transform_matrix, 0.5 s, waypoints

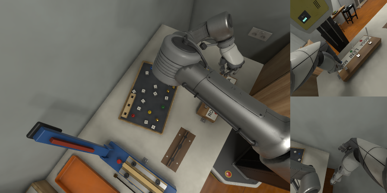R 623 -42 461, 0 0 -100, 100 0 0, 104, tips 9 -10 133, 25 112 135, 7 113 135, -11 113 131. L 414 -5 105, -8 0 -100, 100 -2 -8, 0, tips 17 -41 135, 17 -59 136, 7 -47 77, -11 -44 69. Camera 331 442 778, 34 -12 -93, -63 -77 -13
right matrix: 0.000 1.000 -0.002 0.623 1.000 0.000 -0.001 -0.042 -0.001 -0.002 -1.000 0.461; gripper: 0.104; thumb: 0.009 -0.010 0.133; index: 0.025 0.112 0.135; middle: 0.007 0.113 0.135; ring: -0.011 0.113 0.131
left matrix: 0.017 0.997 -0.081 0.414 1.000 -0.017 -0.001 -0.005 -0.002 -0.081 -0.997 0.105; gripper: 0.000; thumb: 0.017 -0.041 0.135; index: 0.017 -0.059 0.136; middle: 0.007 -0.047 0.077; ring: -0.011 -0.044 0.069

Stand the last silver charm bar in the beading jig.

right matrix: 0.000 1.000 -0.001 0.623 1.000 0.000 -0.001 -0.042 -0.001 -0.001 -1.000 0.461
left matrix: 0.017 0.997 -0.081 0.408 1.000 -0.017 -0.001 -0.007 -0.002 -0.081 -0.997 0.096; thumb: 0.017 -0.040 0.135; index: 0.017 -0.060 0.136; middle: 0.007 -0.047 0.078; ring: -0.011 -0.044 0.068
